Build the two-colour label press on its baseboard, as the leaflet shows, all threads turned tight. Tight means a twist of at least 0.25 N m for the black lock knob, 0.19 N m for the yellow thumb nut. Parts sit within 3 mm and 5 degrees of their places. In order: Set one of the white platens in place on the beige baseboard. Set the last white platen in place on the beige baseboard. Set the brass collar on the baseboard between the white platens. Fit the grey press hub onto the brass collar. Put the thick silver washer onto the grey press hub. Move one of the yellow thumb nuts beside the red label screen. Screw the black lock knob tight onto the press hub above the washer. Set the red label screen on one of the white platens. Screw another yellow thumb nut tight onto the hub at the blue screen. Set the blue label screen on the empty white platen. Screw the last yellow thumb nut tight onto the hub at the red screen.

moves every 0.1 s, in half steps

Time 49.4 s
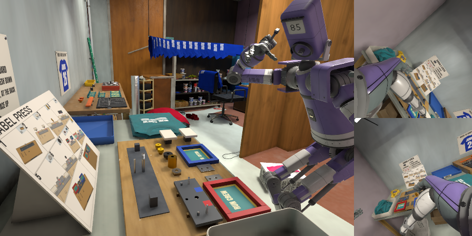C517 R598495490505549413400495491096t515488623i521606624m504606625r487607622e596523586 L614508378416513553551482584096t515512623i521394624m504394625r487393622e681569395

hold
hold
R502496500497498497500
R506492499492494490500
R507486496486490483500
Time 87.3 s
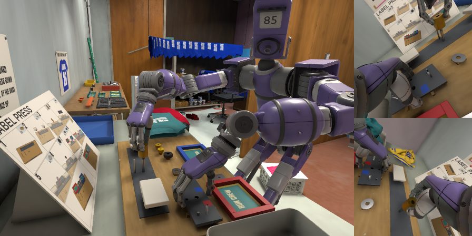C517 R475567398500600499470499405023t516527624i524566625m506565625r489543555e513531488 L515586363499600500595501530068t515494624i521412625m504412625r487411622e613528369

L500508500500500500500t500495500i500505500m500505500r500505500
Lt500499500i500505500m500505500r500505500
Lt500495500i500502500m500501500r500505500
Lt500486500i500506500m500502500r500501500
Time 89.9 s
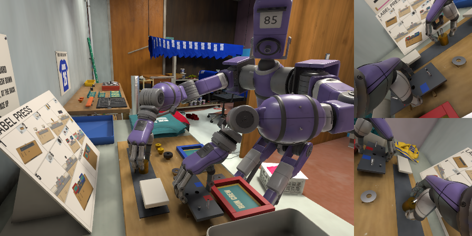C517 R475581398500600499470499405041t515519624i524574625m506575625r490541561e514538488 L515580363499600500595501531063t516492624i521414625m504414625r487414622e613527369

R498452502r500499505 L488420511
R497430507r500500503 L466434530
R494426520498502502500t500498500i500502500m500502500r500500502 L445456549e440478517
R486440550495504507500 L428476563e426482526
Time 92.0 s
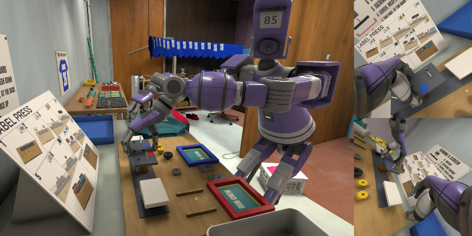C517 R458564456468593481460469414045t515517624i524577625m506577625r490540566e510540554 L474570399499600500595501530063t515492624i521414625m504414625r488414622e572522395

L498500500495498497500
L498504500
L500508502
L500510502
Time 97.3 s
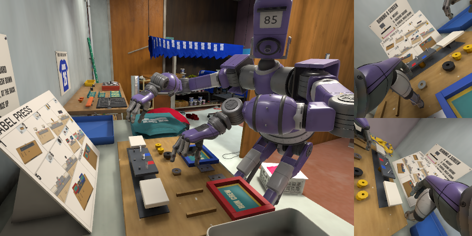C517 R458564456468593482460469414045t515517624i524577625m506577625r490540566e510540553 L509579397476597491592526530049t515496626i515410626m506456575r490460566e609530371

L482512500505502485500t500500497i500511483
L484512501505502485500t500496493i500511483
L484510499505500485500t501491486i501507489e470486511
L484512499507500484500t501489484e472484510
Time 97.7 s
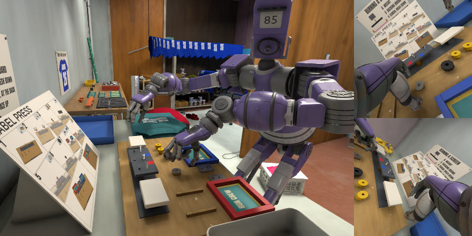C517 R458564456468593482460469414045t515517624i524577625m506577625r490540566e510540553 L506581397487599495594514530037t516491619i516423608m506456575r490460566e603528373

L484514499507500484500t500491488
L484514499505500485500t499499501i500504499m500500499r500500499
L484512501505500487500t499502501i500501500r500501500
L490506500502500491500t500501499r500501500
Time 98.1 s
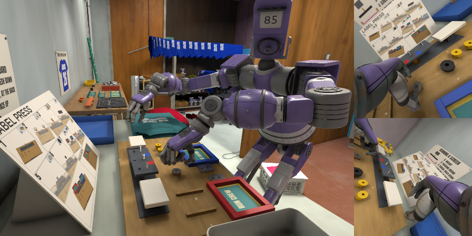C517 R458564456468593482460469414045t515517624i524577625m506577625r490540566e510540553 L503584398498600500595502530029t515485611i517426607m506456574r490460566e596526376

Lt500494496i500503500m500500498r500500499
Lt500500498i500499501m500500501r500499500
Lt500501500i500500501m500500501
Lt501500499i500497501r500500501
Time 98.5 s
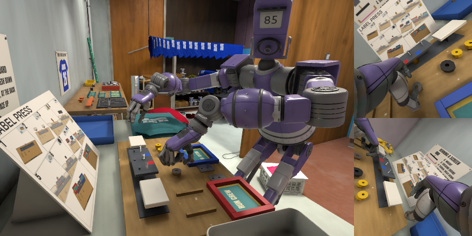C517 R458564456468593481460469414045t515517624i524577625m506577625r490540566e510540553 L502584397500600500595500530028t515484608i516426608m506456574r490459566e595526376

Li500499500
hold
Lt500499499
L500502500
L500514500
L500526502502498500500t500497500i500503500
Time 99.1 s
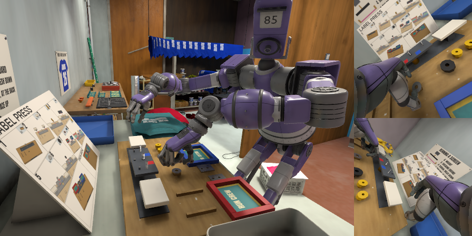C517 R458564456468593481460469414045t515517624i524577625m506577625r490540566e510540553 L502585397500600500595500530026t516482606i516425608m506456574r490460566e595526376

L500530502t500495500i500505500
L500526500500500500500
L500516500i501505500
Li501505500
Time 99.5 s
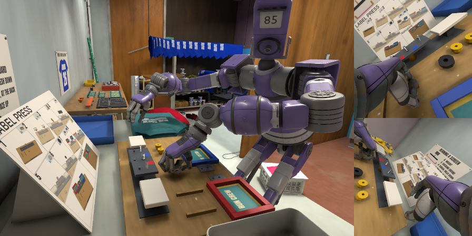C517 R458564456468593481460469414045t515517624i524577625m506577625r490540566e510540553 L502591398500600500595500531019t516477606i517430608m506456574r490460566e595529377

Li501505500
Lt501497500i501505500
Lt501496500i500501500
Lt500498499i500502499m500500499r500500499
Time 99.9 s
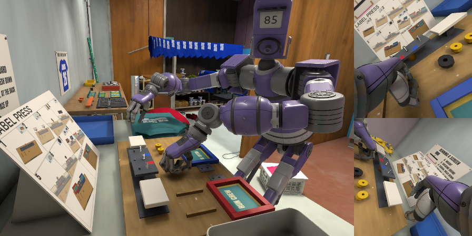C517 R458564456468593481460469414045t515517624i524577625m506577625r490540566e510540553 L502591398500600500595500531016t517476607i518434608m506456574r490460566e595529377

Li500503498m500500497r500500497
hold
Lm500500497r500500497
Lm500500497r500500497
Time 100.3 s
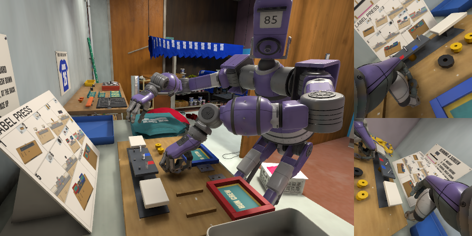C517 R458564456468593481460469414045t515517624i524577625m506577625r490540566e510540553 L502591398500600500595500531016t517476606i517433608m506456571r490460563e595529377

Lm500500497r500499498
hold
hold
L500492500
L500482500
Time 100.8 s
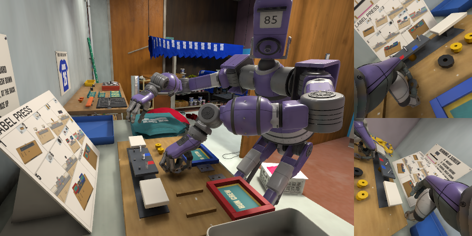C517 R458564456468593481460469414045t515517624i524577625m506577625r490540566e510540553 L502590398500600500595500531016t517476606i517433608m506456568r490459561e595529377

L500478500
L500478500
L500478500
L500478500
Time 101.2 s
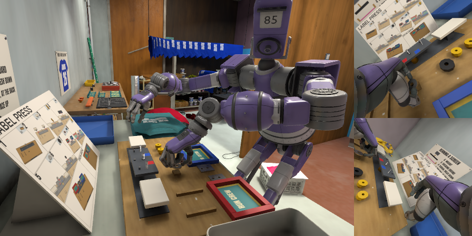C517 R458564456468593481460469414045t515517624i524577625m506577625r490540566e510540553 L502586398500600500595500531016t517476606i517433608m506456568r490459561e595527376

L498478498e502480498
L496480499
L494480501500502500500
L492480502500504500500
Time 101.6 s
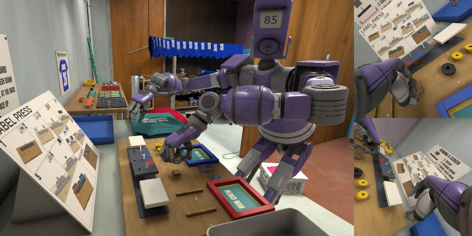C517 R458564456468593481460469414045t515517624i524577625m506577625r490540566e510540553 L502581398500600500595500530016t517476606i517433608m506456568r490459561e595524376

L482478500500506500500
L467474499500512500500
L439472501500522500500
L415472502500530500500
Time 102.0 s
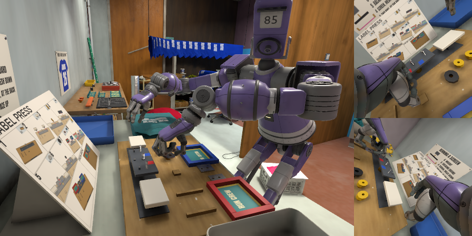C517 R458564456468593482460469414045t515517624i524577625m506577625r490540566e510540553 L494576398500600500598500521016t517476606i517433608m506456568r490459561e590522379

L402472503500534500500
L406474502500534500500
L433494500498526502500t499499499r500500499
L463516500498514502500i501504498m500500499
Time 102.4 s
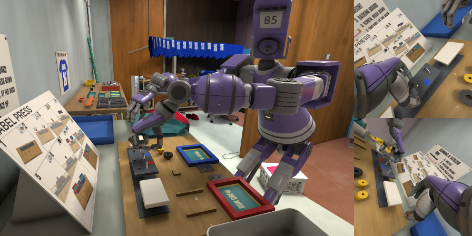C517 R458564456468593482459469414045t515517624i524577625m506577625r490540566e510540553 L476572398501600501600499498016t517476606i517433608m506456568r490459561e575523392

L487518499t499498499m500500498r500500498
Lr500499498
Lt499499499i500503499
Lr500500501
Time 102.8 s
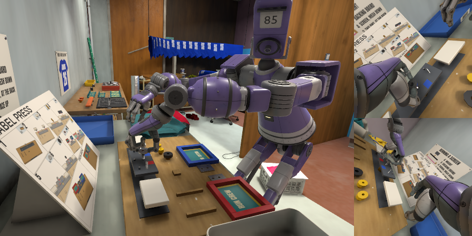C517 R458564456468593481460469414045t515517624i524577625m506577625r490540566e510540553 L475574398500600500600500496016t516476607i518433608m506456567r490458559e573524394

L498502500m500500501
L498506500
L498512502
L500514500
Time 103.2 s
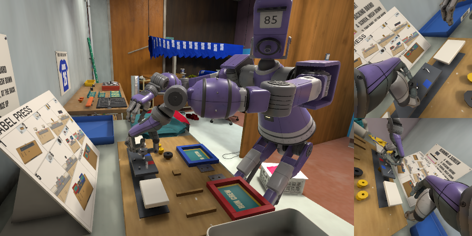C517 R458564456468593481460469414045t515517624i524577625m506577625r490540566e510540553 L474575398500600500600500496016t516476606i517433608m506456567r490458560e573525394

L500514500
hold
hold
hold
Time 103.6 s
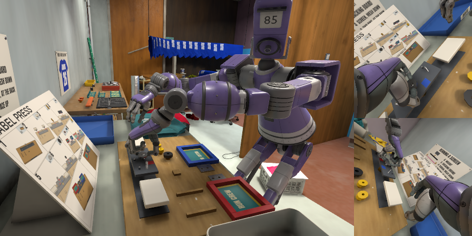C517 R458564456468593481460469414045t515517624i524577625m506577625r490540566e510540553 L474577398500600500600500496016t516476606i517434608m506456567r490458560e573526394

L500510500
L500520500
L500520500
L500514500i500502499
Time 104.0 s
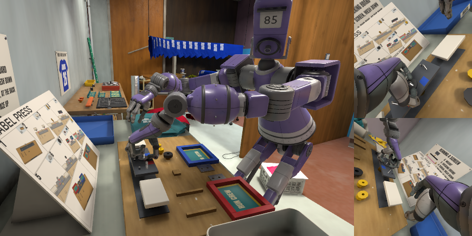C517 R458564456468593481460469414045t515517624i524577625m506577625r490540566e510540553 L474580398500600500600500496016t516476606i517434608m506456567r490458560e573528395

Lt500499500i500501500
Lt500501500i500499500
L500500498t500502500
Lt500503500i500497500
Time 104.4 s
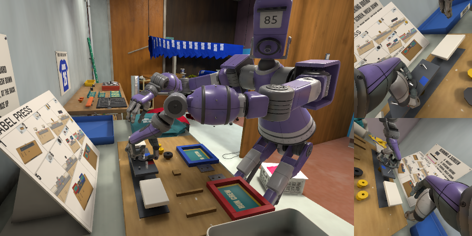C517 R458564456468593481460469414045t515517624i524577625m506577625r490540566e510540553 L474580398500600500600500496018t516477606i517433607m506456567r490458560e573528395

Lt499503500i499496500
Lt499506500i499491500m500500501r500500501
Lt500503500i499491500m500500504r500501503
L500496502i499492500m500500505r500501504
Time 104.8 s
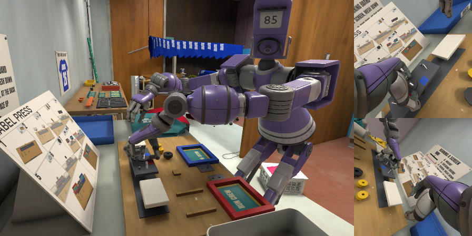C517 R458564456468593481460469414045t515517624i524577625m506577625r490540566e510540553 L474580398500600500600500496027t515482606i516424607m506456570r490459562e573528395

L500476502t501500500i499495500m500500505r500501504
L503456505500502502500t500503501i499496501e508470488
L519460529498502511500t499509509i499493509e531472463
L538480553498500519500t499512514i499489517m500500501r500500501
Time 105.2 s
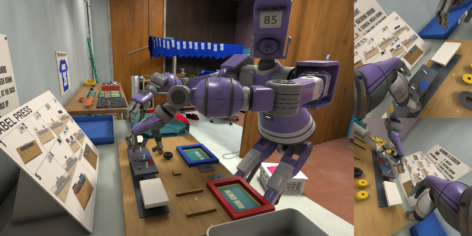C517 R458564456468593481460469414045t515517624i524577625m506577625r490540566e510540553 L477574402495600499600505496036t515487612i515416613m506456574r490460565e575524391

L551496573497500525500t498512515i500494515
L557506586498500529500t503506510
L559512594500502531500t503502504i501500502
L559514592500502531500t501499501i500498501
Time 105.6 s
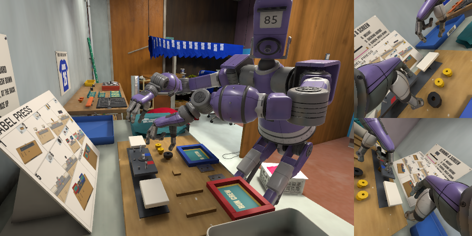C517 R458564456468593481460469414045t515517624i524577625m506577625r490540566e510540553 L488574419474596497596526495047t517496624i515411625m506456574r490460566e588527381

L546508572499500525500t499501500
L534506552500500518500t499502500
L517504531500502510500t499501500
L506502511
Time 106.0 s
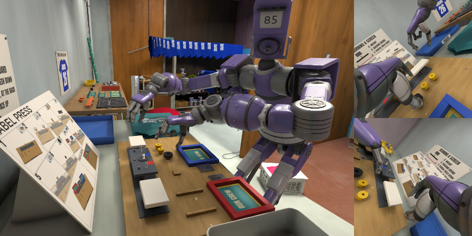C517 R458564456468593481460469414045t515517624i524577625m506577625r490540566e510540553 L494576429463593497593537495049t516497624i515409625m506456574r490460566e592536380

L500500502500500500500
hold
hold
Lt500501500i501499500m500500502
Lt500505500i503494500m499498515
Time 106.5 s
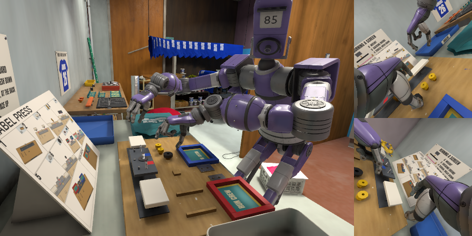C517 R458564456468593481460469414045t515517624i524577625m506577625r490540566e510540553 L494576429463593497593537495049t515497624i515409626m506456575r490460566e592536380

Lt500511500i506489500m498485536
Lt500514499i506490500m499453547
Lt500511499i506491499m501441535
Lm502457515
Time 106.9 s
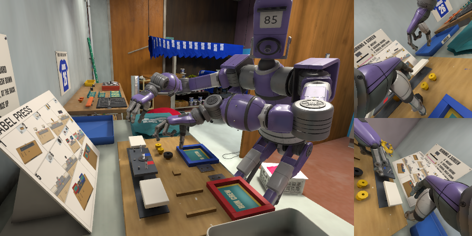C517 R458564456468593481460469414045t515517624i524577625m506577625r490540566e510540553 L494576429463593497593537495095t515511623i522396625m505408626r490460566e592536380

Lm502476501
hold
hold
hold
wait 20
